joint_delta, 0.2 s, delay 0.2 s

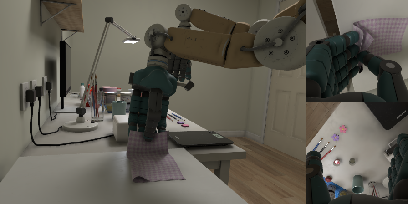R joints 53 14 59 17 -110 -82, 662 -244 250, 0 0 -100, 0 100 0, 156, tips 0 -96 181, 43 93 184, 14 93 184, -14 93 184, -43 93 184. L joints 35 -3 67 -15 -106 -43, 564 202 103, -5 27 -96, -62 74 24, 0, tips 0 12 181, 43 -7 184, 14 -7 184, -14 -7 184, -43 -7 184. Torso joints 627. Camera 251 748 276, 48 -87 -14, -87 -49 5

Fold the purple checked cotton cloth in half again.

L442572595598431484500t500478489i500510496m500510496r500510496l500510496
